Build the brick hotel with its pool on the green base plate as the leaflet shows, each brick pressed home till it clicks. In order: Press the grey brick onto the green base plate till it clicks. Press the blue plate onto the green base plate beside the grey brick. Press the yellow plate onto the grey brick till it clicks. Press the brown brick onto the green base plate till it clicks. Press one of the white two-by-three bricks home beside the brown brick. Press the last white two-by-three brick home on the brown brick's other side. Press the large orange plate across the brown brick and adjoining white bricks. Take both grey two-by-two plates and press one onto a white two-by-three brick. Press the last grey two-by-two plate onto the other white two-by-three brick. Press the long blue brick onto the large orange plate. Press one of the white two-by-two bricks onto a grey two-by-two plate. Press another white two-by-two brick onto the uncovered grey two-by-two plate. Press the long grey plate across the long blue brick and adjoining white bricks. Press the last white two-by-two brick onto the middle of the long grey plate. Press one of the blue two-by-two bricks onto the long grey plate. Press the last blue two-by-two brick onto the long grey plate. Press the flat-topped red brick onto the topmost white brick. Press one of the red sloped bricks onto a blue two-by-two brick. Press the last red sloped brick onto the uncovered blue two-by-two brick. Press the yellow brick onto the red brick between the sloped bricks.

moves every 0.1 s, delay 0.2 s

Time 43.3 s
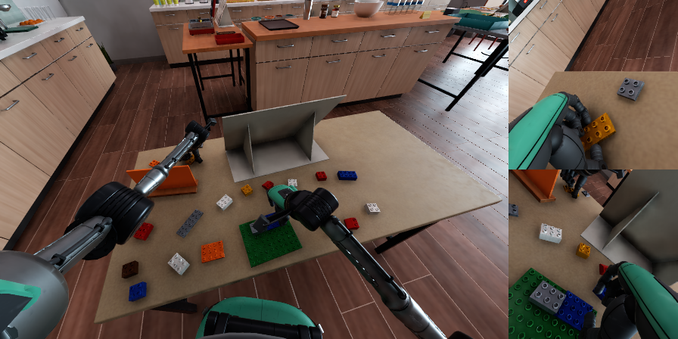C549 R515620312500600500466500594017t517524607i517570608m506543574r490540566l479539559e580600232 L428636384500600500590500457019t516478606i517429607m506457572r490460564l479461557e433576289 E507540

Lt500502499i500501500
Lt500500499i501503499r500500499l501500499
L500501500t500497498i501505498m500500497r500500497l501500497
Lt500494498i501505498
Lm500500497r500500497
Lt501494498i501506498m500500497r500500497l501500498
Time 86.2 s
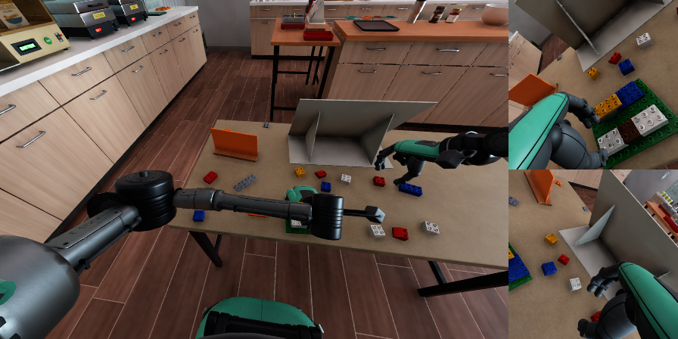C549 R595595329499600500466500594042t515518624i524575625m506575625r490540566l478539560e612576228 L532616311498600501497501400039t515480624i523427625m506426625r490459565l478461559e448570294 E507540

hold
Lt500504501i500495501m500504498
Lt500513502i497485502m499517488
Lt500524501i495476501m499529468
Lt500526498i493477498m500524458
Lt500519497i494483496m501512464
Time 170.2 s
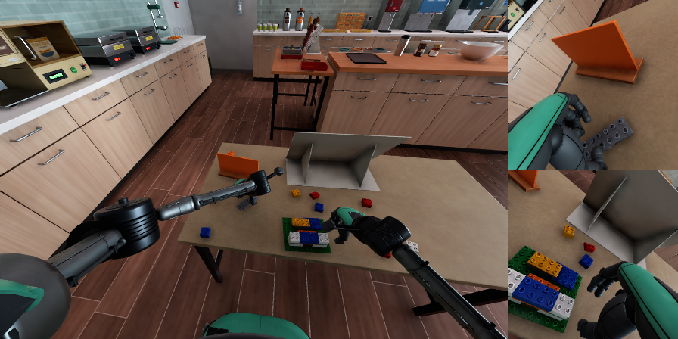C545 R569633315499600499518501598042t515518624i523575625m506575625r490540566l479539559e603589216 L490647360500600500563500422024t516480606i516426608m506456574r490460566l479461559e438579292 E507540

R554504497500505499500
R554505497500505499500
R554506496500505500500
R554507496500505500500
R554508496500505499500
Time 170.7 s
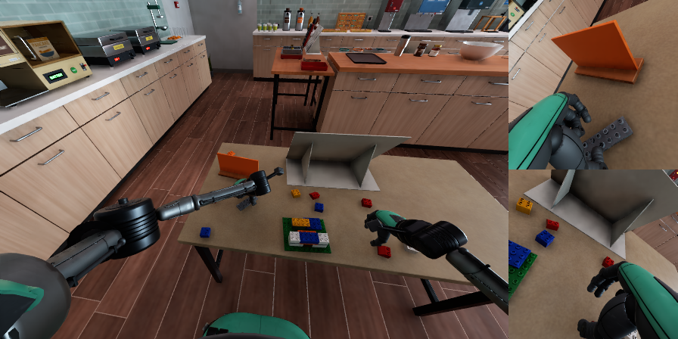C545 R597635313500600500527501596042t515518624i523575625m506575625r490540566l479539560e612578208 L490647360500600500563500422024t516480606i516426608m506456574r490460566l479461559e438579292 E507540

R554509497500505499500
R553509497501505500500
R549508497501504500500
R542507497500504499500
R528508498
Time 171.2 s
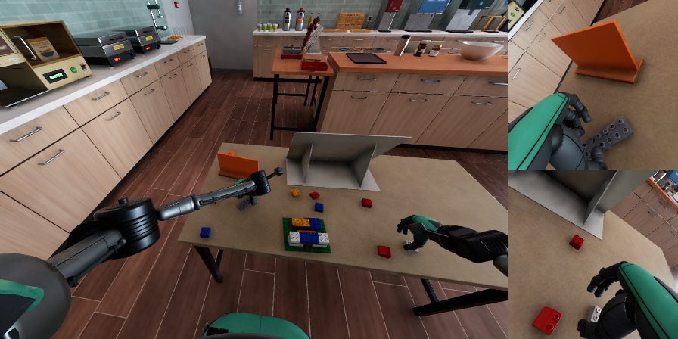C545 R627640312499600500535500594042t515518624i523575625m506575625r490540566l479539560e617570206 L490647360500600500563500422024t516480606i516426608m506456574r490460566l479461559e437579292 E507540

R515508499
R506505499
hold
R500500500
hold
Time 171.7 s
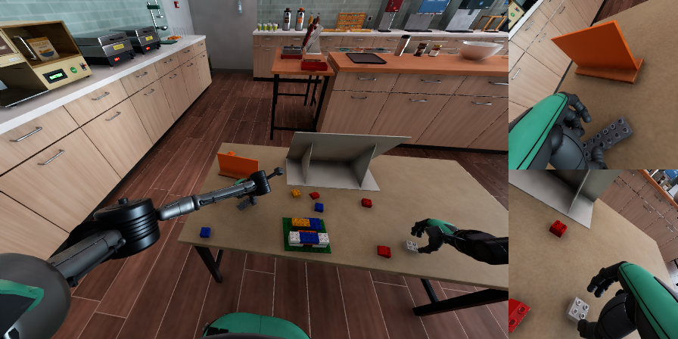C545 R636643311500600500537500593042t515518624i523575625m506575625r490540566l479539560e618570207 L490647360500600500563500422024t516480606i516426608m506456574r490460566l479461559e438579292 E507540

L500502500
L499512500
L498522499500499500500
L499523499
L500519500t500498500i500503499
L500511500t501492500i501505500
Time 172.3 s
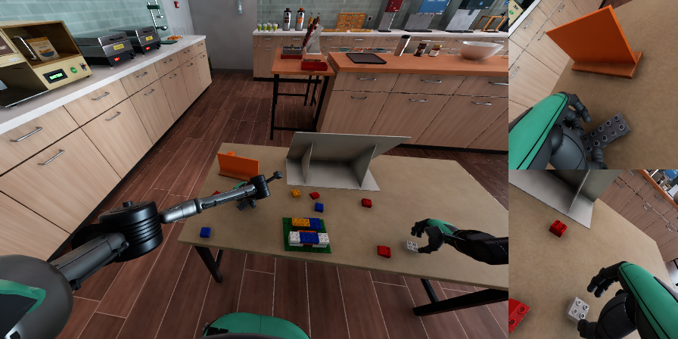C545 R636643311500600500537500593042t515518624i523575625m506575625r490540566l479539560e618570208 L489653360500600499564499423024t516480606i516426608m506456574r490460566l479461559e439580291 E507540

L500504500t501490500i501505500
Lt501497500i501505500
L500501499t500504500i499500500
Lt499503499i500502499m500500499r500500499
Lt499498499i500504499m500500497r500500497l500499498
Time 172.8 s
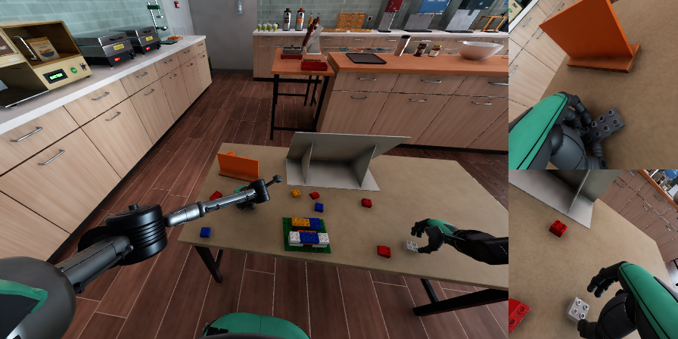C545 R636643311500600500537500593042t515518624i523575625m506575625r490540566l479539560e617570208 L489657360500600500564500423016t517474607i517431608m506456574r490460566l479461559e441582290 E507540

Lt500494498i501506498l501500497
Lm500500497r500500497l501499497
Lt501494499i501506499m500500497r500500497l501499497
Lm500500497r500500497
L500499500m500500497r500500497l500500498
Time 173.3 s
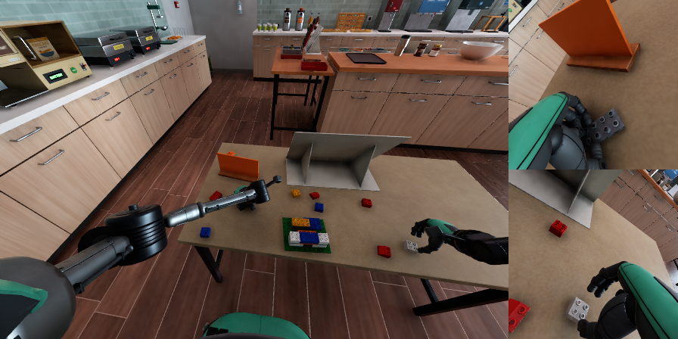C545 R636643311500600500537500593042t515518624i523575625m506575625r490540566l479539560e617570208 L489658360500600500564500423016t517475606i517433607m506456571r490460563l479461556e441582290 E507540

L500493500m500500497r500499497l500500498
L503485498500501500500
L512478490501505500500m500500497r500499498l500499498e491495504
L523475481501509499500e491495503
L531474475501512499500m500500497r500499498l500499498
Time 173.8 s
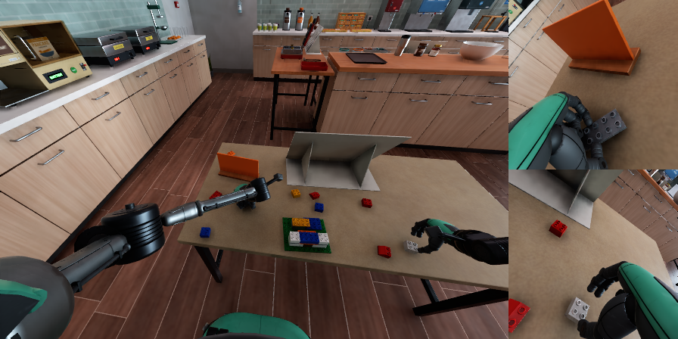C545 R636643311500600500537500593042t515518624i523575625m506575625r490540566l479539560e617570207 L490653359500600500563500422015t517475607i517433608m507456567r490459558l479460553e440581290 E507540

L535475472501514498500
L537478470501515498500
L537480469500515498500i501506497m500499499r499499499
L539483469500515498500e508499502
L539486468501516498500e511498503
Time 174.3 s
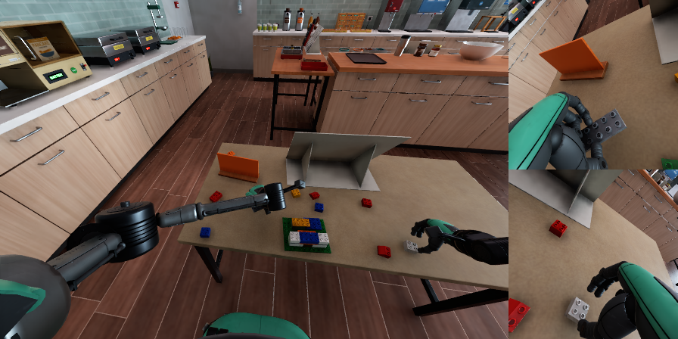C545 R636643311500600500537500593042t515518624i523575625m506575625r490540566l479539560e617570208 L508641345503600502543501410015t517475607i517433608m507456563r490458556l478459551e437580291 E507540

L540490468501516498500
L540494468501516498500
L541499467500516498500
L540501468500516497500e518503498
L536504471500515497500e517502498
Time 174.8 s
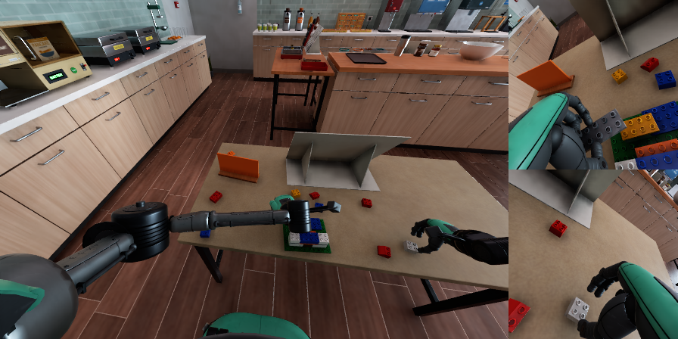C545 R636643311500600500537500593042t515518624i523575625m506575625r490540566l479539560e617570208 L531636327507600502512501401016t517475607i517433607m507455563r490458556l478459551e446581290 E507540

L530505476500512498500e515502497
L518509485500507499500
L507511494500503499500
L501508499
hold
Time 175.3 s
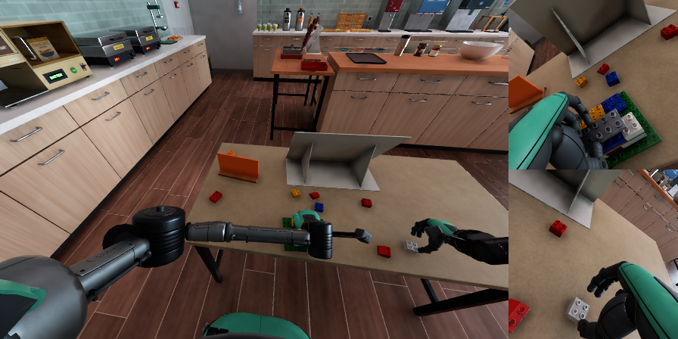C545 R636643311500600500537500593042t515518624i523575625m506575625r490540566l479539560e617570208 L544639317510600501495501400016t517475607i517433607m507455563r490458556l478459551e452582289 E507540

hold
L499500500
hold
L500503500498501501500
L501506501497501501500
L501507501497501501500
L500506501497501501500
